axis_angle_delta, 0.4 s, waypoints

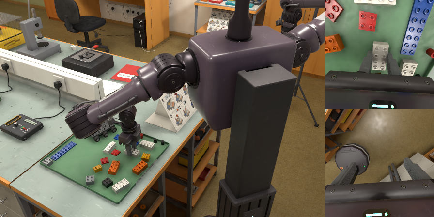R 389 -475 302, 0 0 -100, 0 -100 0, 110. L 310 320 22, 1 0 -100, 70 -72 0, 30. Base. Camera -724 498 970, 78 -25 -57, -32 -95 -3

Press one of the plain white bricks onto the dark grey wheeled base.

right position: 0.0 0.0 0.0; rotation: -0.32 -0.95 0.01 0.1
left position: 2.2 1.4 2.5; rotation: 0.03 0.04 -1.00 2.4; gripper: 0.0
base: 0.0 0.0 0.0
